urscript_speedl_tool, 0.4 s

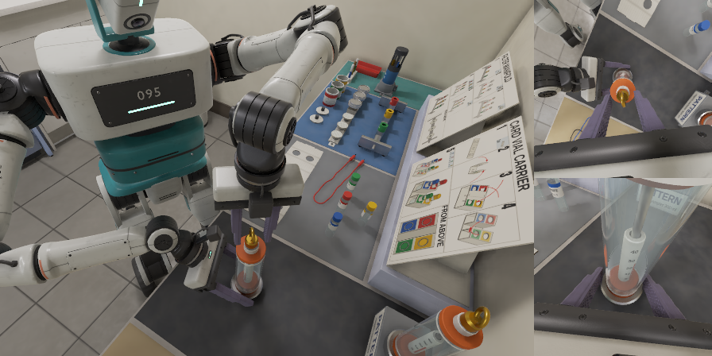R 24 690 270, 73 68 -10, -13 0 -99, 80. L 17 459 271, 0 100 0, 99 0 15, 45. Base. Camera 1514, 7 74 67, 100 -10 0

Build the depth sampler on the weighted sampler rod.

speedl(in_tool([0.000, 0.000, 0.000, 0.00, 0.00, 0.00]), a=5) # right
rq_move(116) # right
speedl(in_tool([0.000, -0.001, -0.001, 0.00, 0.02, -2.25]), a=5) # left
rq_move(166) # left
set_base([0.000, 0.000, 0.000])
